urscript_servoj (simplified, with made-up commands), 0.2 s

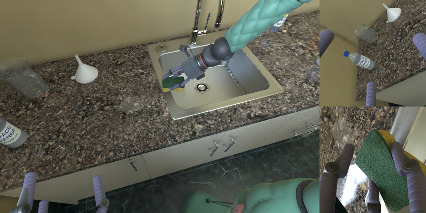R joints 39 30 17 98 81 30 63, 571 -380 978, 65 37 -67, 14 -92 -37, 53. L joints 12 -6 37 119 118 50 -9, 528 103 1224, 76 -63 -17, -64 -68 -35, 102. Torso joints 335. Camera 355 55 1524, 29 -46 -84, -87 -50 -3
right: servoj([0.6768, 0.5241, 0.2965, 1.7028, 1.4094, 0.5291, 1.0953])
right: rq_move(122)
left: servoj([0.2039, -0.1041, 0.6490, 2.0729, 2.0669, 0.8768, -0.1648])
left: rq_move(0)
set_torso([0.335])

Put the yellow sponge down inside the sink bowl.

right: servoj([0.7939, 0.4595, 0.2840, 1.8385, 1.5957, 0.5357, 0.9127])
right: rq_move(125)
left: servoj([0.2032, -0.1032, 0.6486, 2.0718, 2.0678, 0.8754, -0.1644])
